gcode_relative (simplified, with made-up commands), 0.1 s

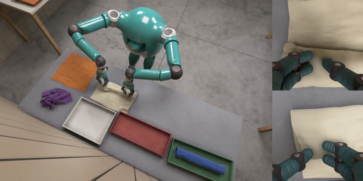R 531 -136 56, 26 0 -97, 1 100 0, 13, tips 0 -16 146, 12 15 147, -12 15 147. L 532 93 55, 26 -1 -97, -3 -100 0, 13, tips 0 15 145, 12 -15 147, -12 -14 147. Base. Camera 929 320 1116, -39 -15 -91, -40 91 2

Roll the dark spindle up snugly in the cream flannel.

T1 G91 G1 X1.4 Y0.3 Z-1.6 A0.0 B0.0 C0.0 S13.1
T2 G91 G1 X1.3 Y0.0 Z-1.7 A0.1 B0.2 C0.2 S13.8
